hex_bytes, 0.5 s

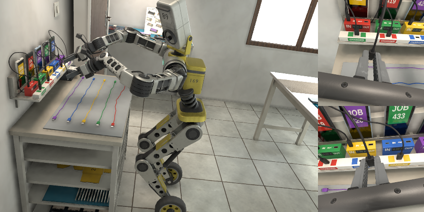R -453 542 1525, -84 54 -4, -11 -9 99, 15. L -374 545 1307, -85 52 5, 13 11 98, 11. Base. Camera 792, 6 45 89, 99 -13 0

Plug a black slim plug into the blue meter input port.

9077409B076196B98EFFF96D75D8948B193A61BFF8800800800
